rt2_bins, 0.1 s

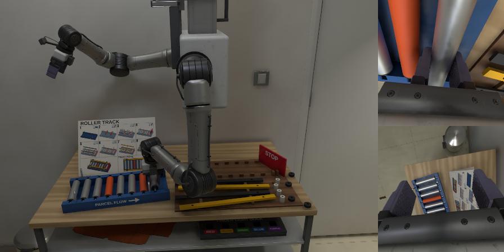R 635 -90 540, 50 0 -87, 0 -100 0, 94. L 229 56 57, 0 -1 -100, -99 -14 0, 30. Base. Camera 95 1270 810, -2 -93 -37, -100 4 -3

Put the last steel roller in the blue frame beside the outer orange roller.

0 128 128 128 128 128 128 0 127 128 123 128 128 128 189 128 128 128
